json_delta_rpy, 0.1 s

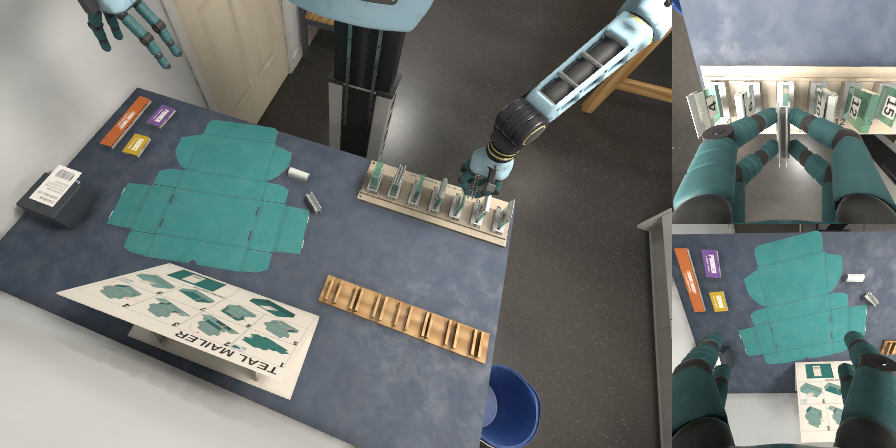R 333 -339 410, 0 0 -100, 0 100 0, 112, tips 19 -66 131, 19 66 131, -19 66 131, -19 -66 131. L 212 386 149, 0 0 -100, 0 -100 0, 6, tips 19 10 130, 19 -12 131, -19 -11 131, -19 11 130. Base. Camera 742 207 830, -41 -14 -90, -35 94 2

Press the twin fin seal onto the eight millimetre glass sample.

{"left": {"position": {"x": -1.0, "y": -0.5, "z": -3.8}, "grip": 0.00}}
